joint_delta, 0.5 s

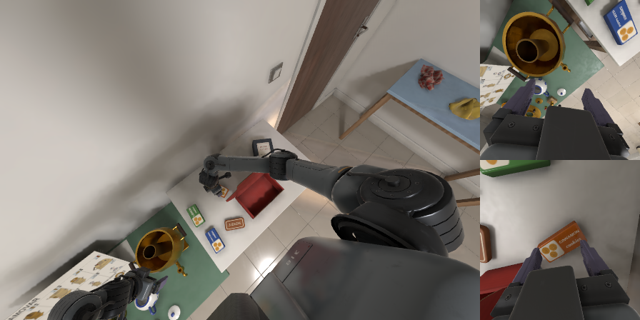R joints 33 11 -57 61 -65 -53 26, 433 -68 72, 0 0 -100, 99 -11 0, 77. L joints 41 70 -74 119 -68 -28 71, 300 340 211, 0 0 -100, -86 -50 0, 94. Torso joints 656. Base. Head -43 68. Camera 202 -39 964, 27 -26 -93, -68 -73 0

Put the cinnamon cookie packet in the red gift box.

R441475632497530410770500 B500500500
